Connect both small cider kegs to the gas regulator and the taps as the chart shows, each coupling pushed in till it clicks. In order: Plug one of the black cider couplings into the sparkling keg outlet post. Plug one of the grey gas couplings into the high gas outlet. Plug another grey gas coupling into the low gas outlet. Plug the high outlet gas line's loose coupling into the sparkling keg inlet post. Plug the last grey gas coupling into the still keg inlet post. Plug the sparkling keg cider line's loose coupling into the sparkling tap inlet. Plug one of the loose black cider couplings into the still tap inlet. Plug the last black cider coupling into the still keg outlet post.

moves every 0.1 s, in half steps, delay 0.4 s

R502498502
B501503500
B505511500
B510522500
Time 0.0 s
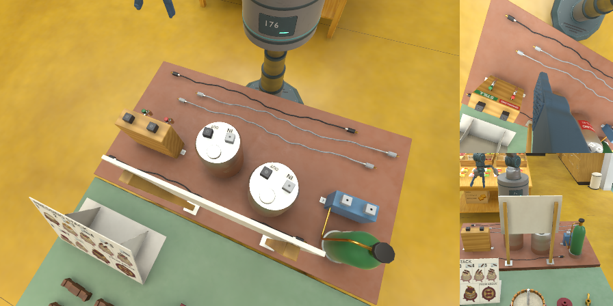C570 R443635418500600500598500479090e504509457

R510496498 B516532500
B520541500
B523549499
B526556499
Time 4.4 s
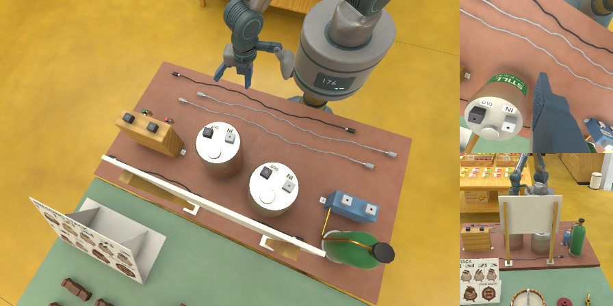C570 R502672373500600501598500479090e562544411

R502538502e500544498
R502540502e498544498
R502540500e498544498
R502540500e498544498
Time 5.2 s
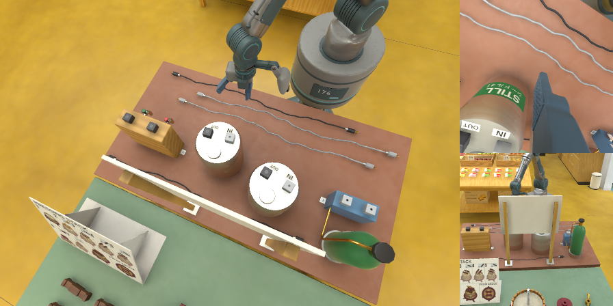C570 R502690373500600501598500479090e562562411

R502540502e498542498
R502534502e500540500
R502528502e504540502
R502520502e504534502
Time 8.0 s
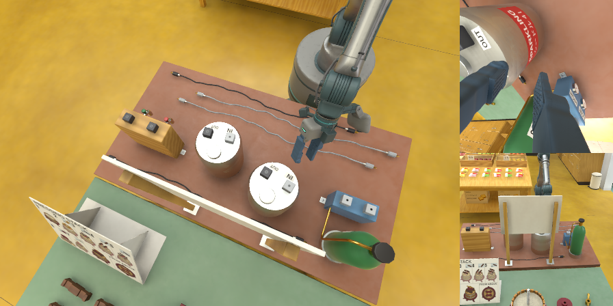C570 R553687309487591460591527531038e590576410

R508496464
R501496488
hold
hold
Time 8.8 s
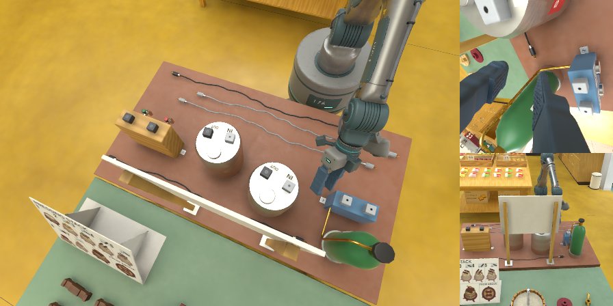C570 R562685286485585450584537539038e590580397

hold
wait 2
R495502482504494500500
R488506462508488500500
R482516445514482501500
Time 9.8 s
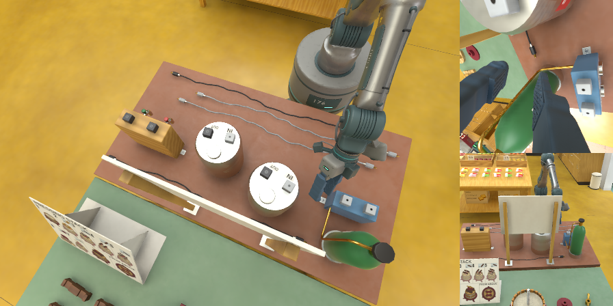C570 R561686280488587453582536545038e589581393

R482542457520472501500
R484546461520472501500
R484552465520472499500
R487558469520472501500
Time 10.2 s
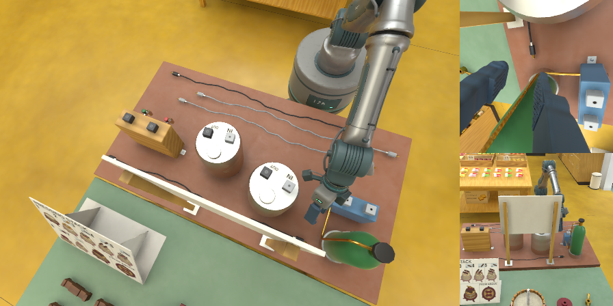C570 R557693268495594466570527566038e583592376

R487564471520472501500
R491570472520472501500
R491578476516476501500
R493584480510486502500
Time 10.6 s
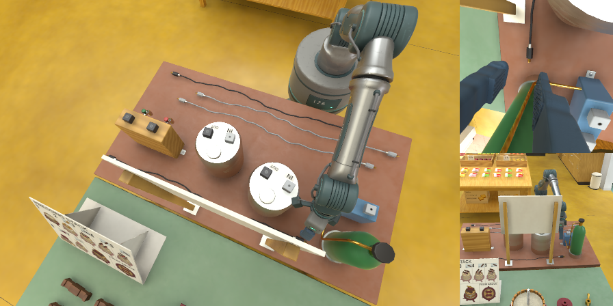C570 R553704259501598481554515583038e577607360

R495582484
R499564488
R502542494
R502518500
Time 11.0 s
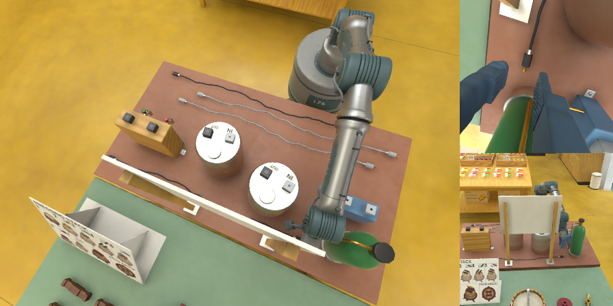C570 R551720253503600495537503593038e574628346

R500504502
hold
hold
R502516502500500498491
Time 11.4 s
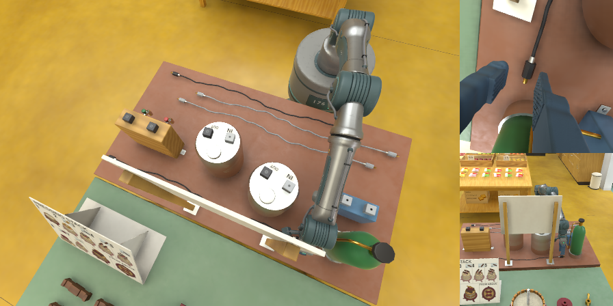C570 R551732251502600496537503593038e573639342

R504534500502502498500
R502550500504502498500
R502552500504502498500
R502542500
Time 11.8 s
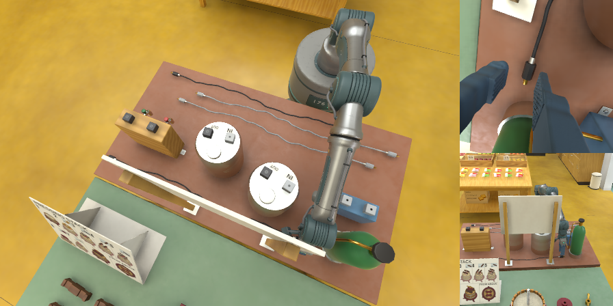C570 R550733251502600496537503593038e573640341

R502526500500500500496
R500508500
R500500500
R500500500
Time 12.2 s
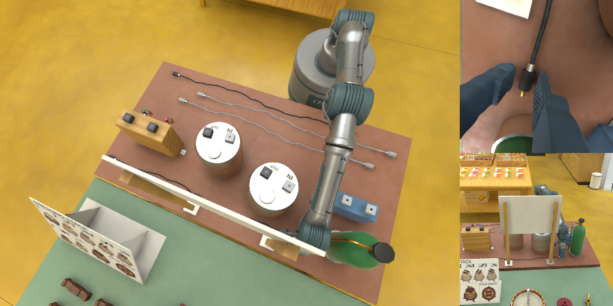C570 R551744250504600499538500592029e572648339

hold
hold
R500500502498500500475
hold
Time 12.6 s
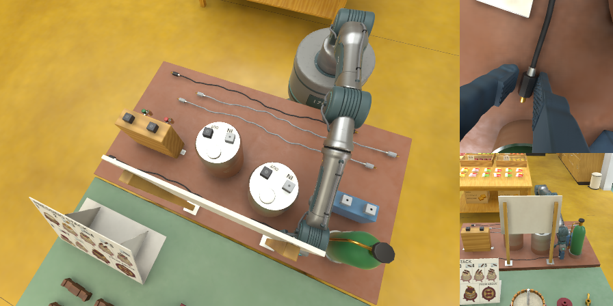C570 R551746250504600499538500592025e572651338

hold
hold
hold
hold
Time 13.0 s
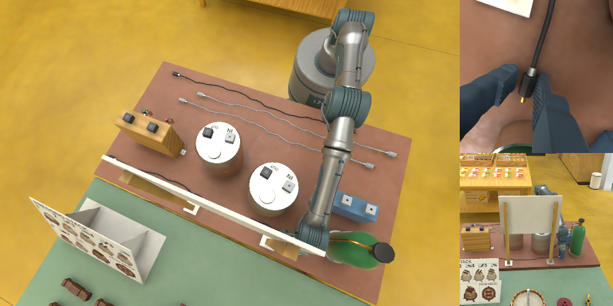C570 R551746249504600498538500592024e572651338

R500484502
R500466504
R502436508
R505416512
R505406516496500502500
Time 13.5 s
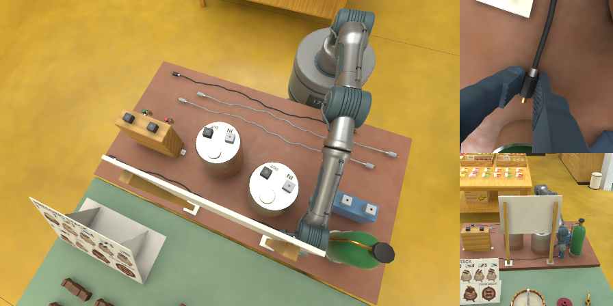C570 R551746249504600498538500592018e572651338

R503408518490500504500
R505408520484500507500
R505410522482500509500
R507410526482500509500
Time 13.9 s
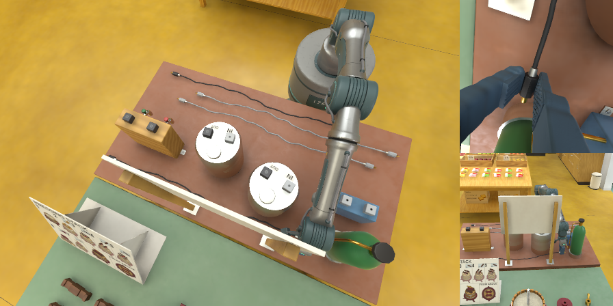C570 R551732251504600497538501592018e572643340

R509410528484500507500
R511408532482492509500
R513406531479486513500
R513408533479482517500
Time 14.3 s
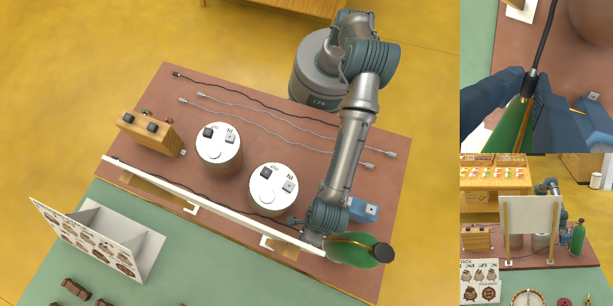C570 R552714255499599485538514591018e575621350

R513414533479482521500
R511422532481482523500
R511426530481484525500
R509430528483486529500
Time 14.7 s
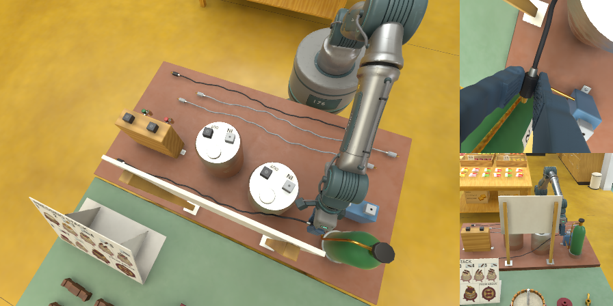C570 R554695261493595470530531590018e580602365

R507434528483486531500
R505436530485486531500
R503438530487488533500
R499440530491490534500
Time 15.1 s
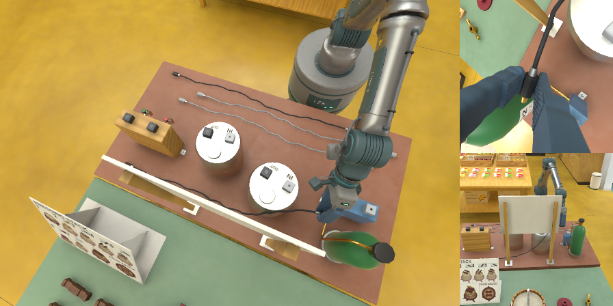C570 R556679267482587454511548587018e586588381

R495442530491492534500
R487446533494494536500
R481450533496494536500
R471458533498494538500
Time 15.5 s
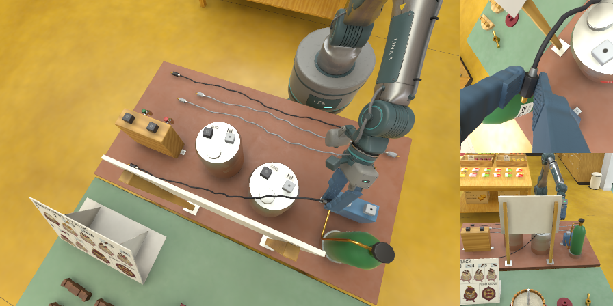C570 R556666273468576443490557581018e592580395

R461468534498496538500
R453482530500498538500
R449494526502500538500
R447504524502502538500
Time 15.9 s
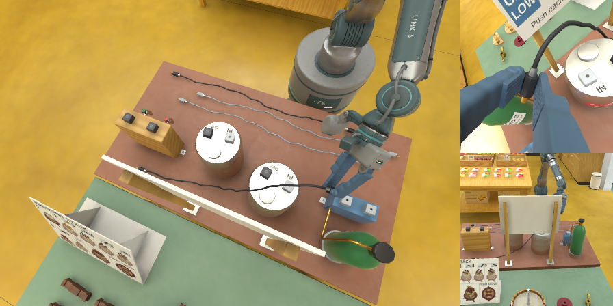C570 R553655279454563437471556577018e595577405

R447510524502502538500
R449514526504502538500
R451516526506504538500
R455520528508506538500
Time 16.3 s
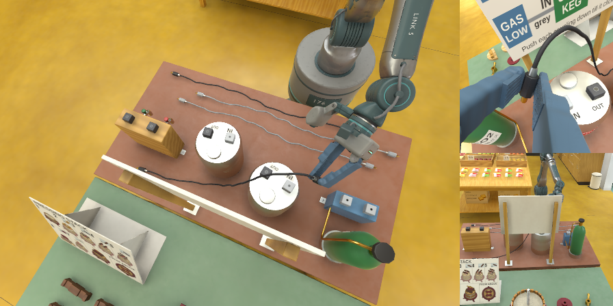C570 R543652285440548436455546577018e595576409

R457524532508506538500
R460526538508508538500
R462528542510508536500
R466532543510510536500
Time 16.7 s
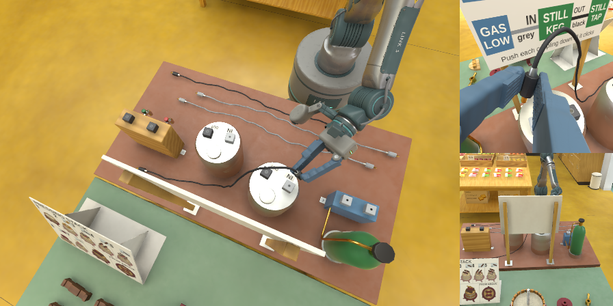C570 R532656289428531438446531578018e593577404

R466538543509510534500
R469542531507510526500
R475538519505508516500
R486522509502504508500
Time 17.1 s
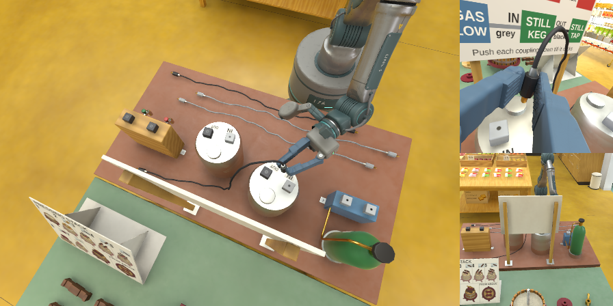C570 R524662297419515443444511582018e590580396

R496506504
hold
hold
hold
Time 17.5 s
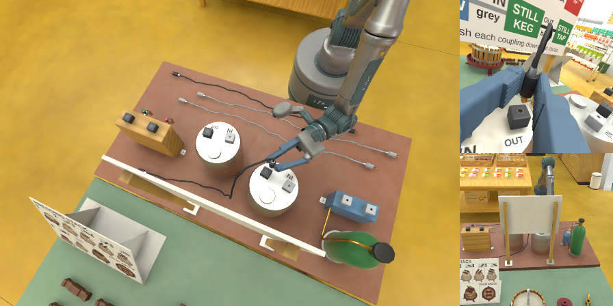C570 R518671302415504448448498585018e586586384

hold
hold
hold
hold
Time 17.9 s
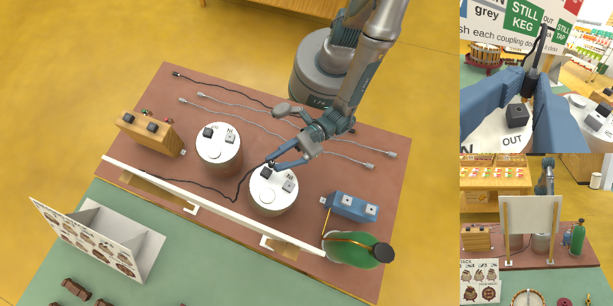C570 R517671302415503448448498585018e585587383

R500498502
R498500500
R494504498
R494504496500500502500
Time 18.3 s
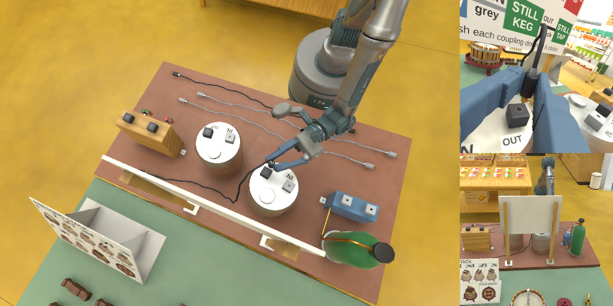C570 R517671302415503448448498585018e585587383

R494504496
R494504496
R494506498
R498506498
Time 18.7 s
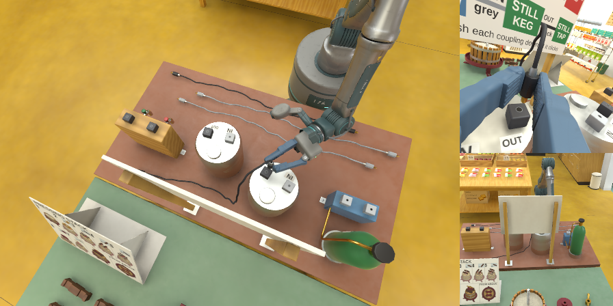C570 R516672301415503448448498585018e585588382

R498508498
R498508498
R498508500
R500508502
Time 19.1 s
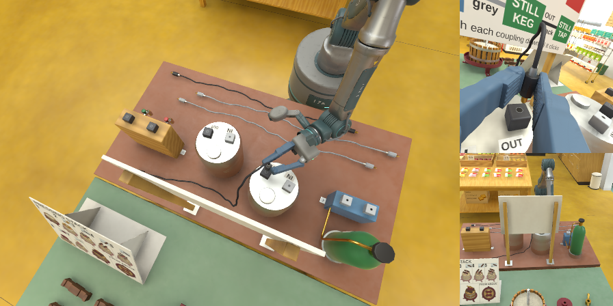C570 R515674300415503448448498585018e583589380

R500508502
R500510502
R500510502
R502508502
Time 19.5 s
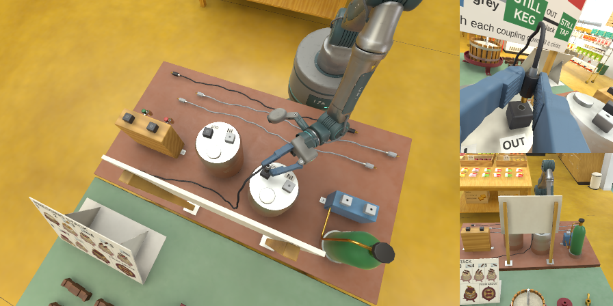C570 R515676300415503448448498585018e582591378

R502508502
R502510502
R500512502
R500514502
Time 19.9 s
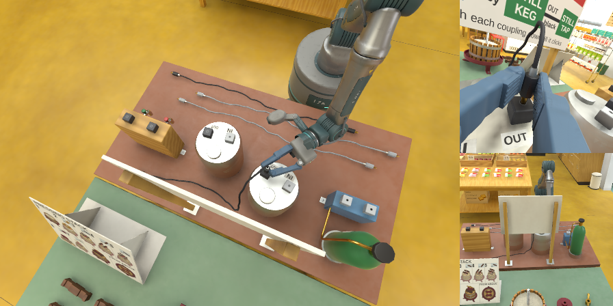C570 R514679300415503448448498585018e582592376

R500514502
R500514502
R500518502
R500522502
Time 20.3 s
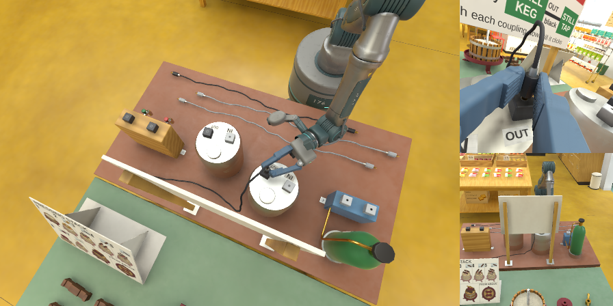C570 R515680300415502448448498585018e581594374

R500526500
R500524502
R500498500500500500500
R500498500504500498500
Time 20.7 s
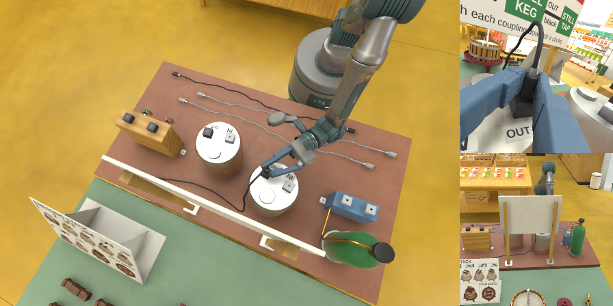C570 R515682300415501448448499585018e581595372

hold
hold
hold
hold
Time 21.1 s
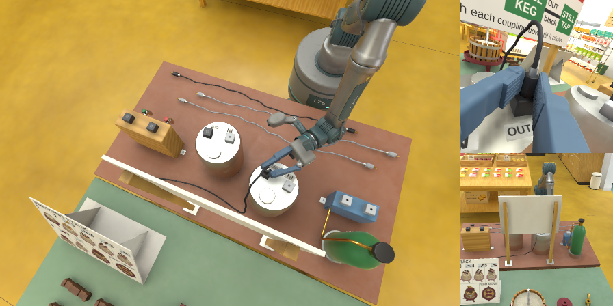C570 R515682300414502448448499586018e581596372

hold
hold
hold
hold
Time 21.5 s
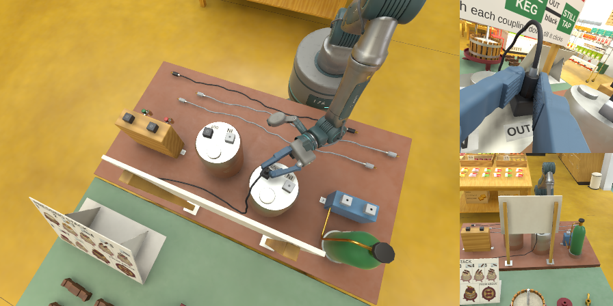C570 R515682300414503448448498586018e581595373

hold
hold
R500500500502498500500
R500500500502498500520
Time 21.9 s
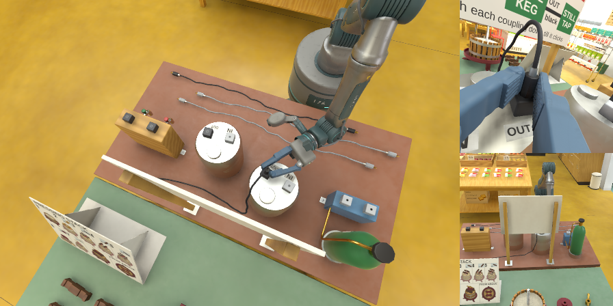C570 R515682300414503448448498586018e581595373

hold
hold
R500500500500500502500
R502498502
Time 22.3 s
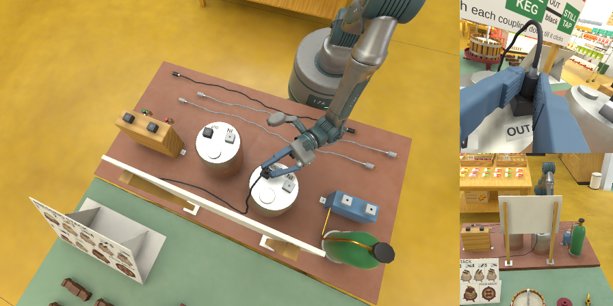C570 R515682300415503448448498585018e581595373

R506496508
R513494515
R529490523
R547486528
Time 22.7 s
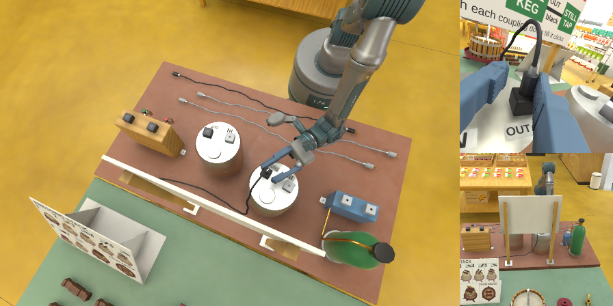C570 R514682300415503448448497585038e581595373

R574488537
R590492540504504500500
R575496533512512497500
R551502522522522495500
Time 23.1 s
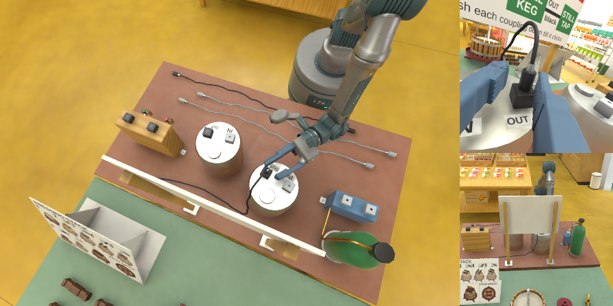C570 R519682303415503448448497585038e582593374

R535506517526526491500
R533508515526528489500
R531506517526528489500
R531508515525526487500
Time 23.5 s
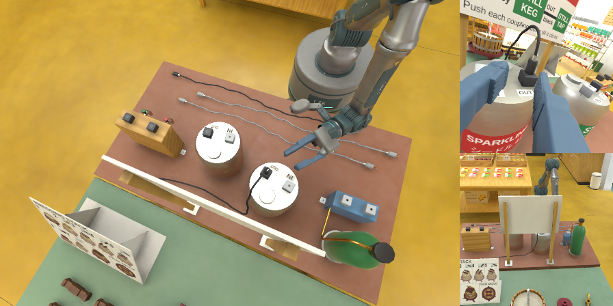C570 R534680311412507453452493588038e593589378

R529508515525524485500
R529510515523524483500
R529510515523526481500
R529510513523526481500
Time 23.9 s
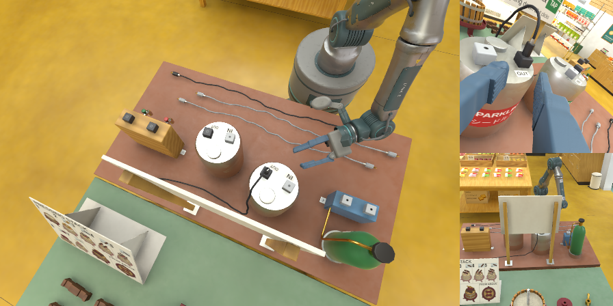C570 R541683314405520474470477593038e600588379

R529510513521524479500
R529512513521524479500
R529512513519524477500
R531512513517524475500
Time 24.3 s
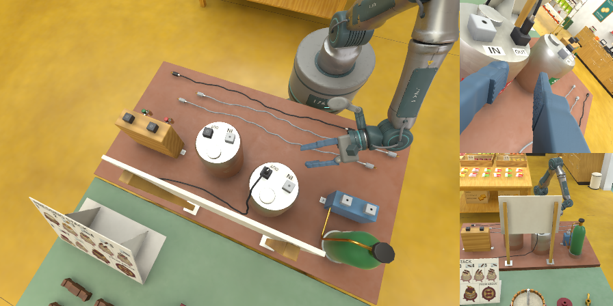C570 R547685317406534497484463592038e603589379

R531512513517524475500
R531514513515524473500
R530514511513524471500
R530514511513524471500
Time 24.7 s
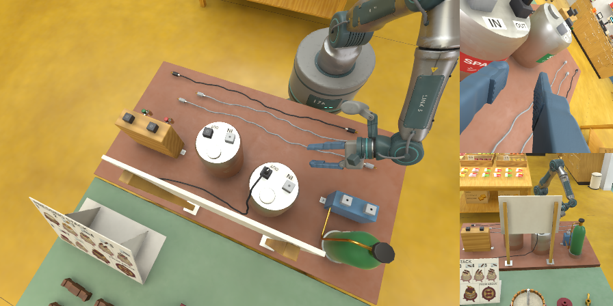C570 R554688319414547519493451587038e604591375

R532516511511524472500
R534516511509524472500
R534516511507524470500
R534518511505526470500
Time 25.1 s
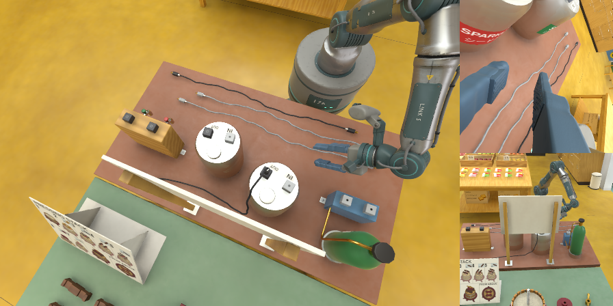C570 R561691321430559539497442581038e602594371

R536520508503526470500
R538522508501526470500
R538522508499526470500
R538522506497526470500
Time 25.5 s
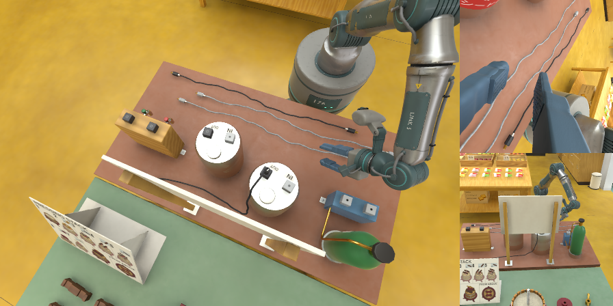C570 R568695323452569554498437578038e599597367

R538524504497526470500
R540524504495526470500
R540526504495528472500
R542526504493528472500
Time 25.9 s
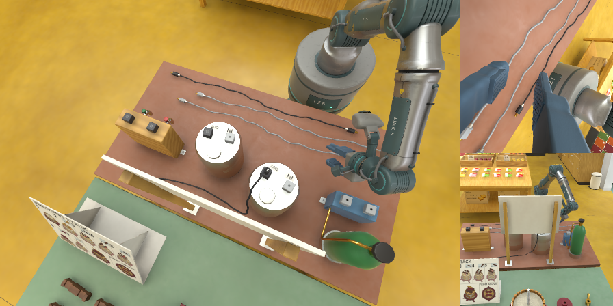C570 R576700324478576562499437577038e595599365

R542528504491528472500
R542526502489528472500
R542526502489528472500
R542526500487526475500
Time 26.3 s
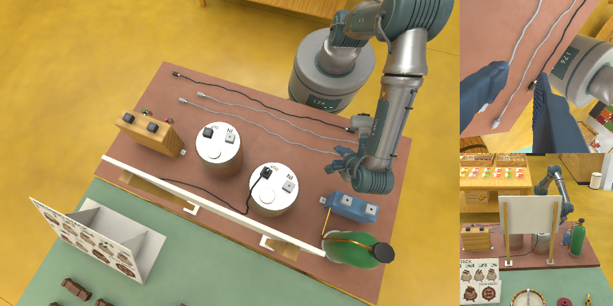C570 R585706325507579561501439579038e590601364

R544524500485526475500
R544522502483528475500
R544522502483528477500
R546520502481526479500
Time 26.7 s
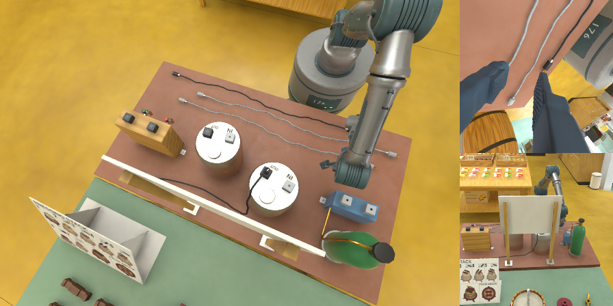C570 R594712325534579552505444582038e586601364

R548520500477526481500
R548520502475526483500
R548520502475526485500
R550520500473526487500
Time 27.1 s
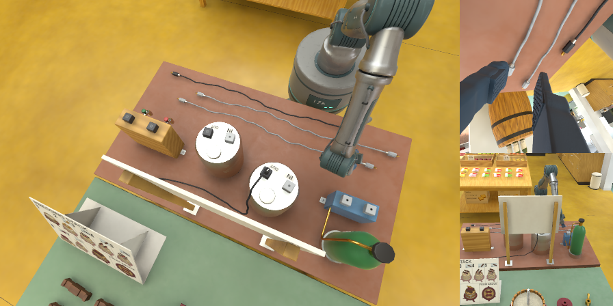C570 R604718325556576534512452587038e583599367

R552524500472526489500
R550528502474524491500
R542534502480518495500
R532536503488510499500
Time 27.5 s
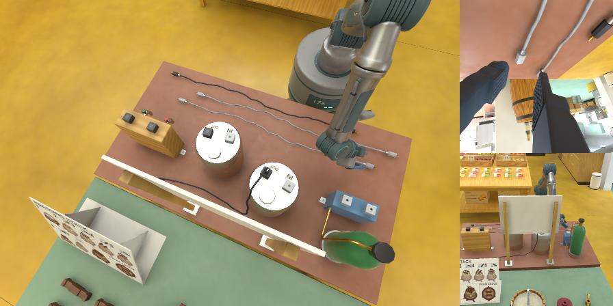C570 R614722325569572509524465591038e582597370

R518524503
hold
hold
hold
